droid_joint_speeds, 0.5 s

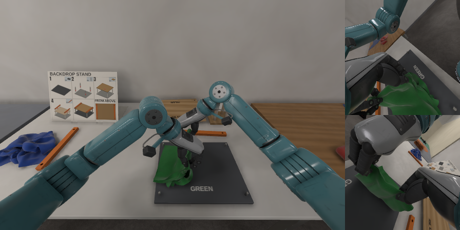R joints 73 16 -43 78 79 -90 -43, 555 -53 127, 0 1 -100, 0 100 1, 0, tips 14 36 124, 17 51 125, 4 51 125. L joints 69 11 -53 100 72 -86 -17, 442 -53 126, 0 1 -100, 1 100 1, 0, tips 15 -41 125, 22 -56 125, 4 -53 126. Torso joints 236. Base. Head 0 36. Camera 186 0 506, 81 0 -58, 0 -100 0

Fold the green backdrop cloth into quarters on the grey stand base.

[-0.27, 0.31, 0.09, 0.02, 0.07, 0.05, -0.37, 1.00, 0.000, 0.000, 0.000, 0.000, 0.000, 0.000, 0.000, 0.000, 0.000, -0.09, -0.37, -0.24, -0.47, -0.28, 0.29, -0.09, 1.00, 0.000, 0.000, 0.000, 0.000, 0.000, 0.000, 0.000, 0.000, 0.000, 0.000, 0.000, 0.000, 0.000, 0.00, 0.00]
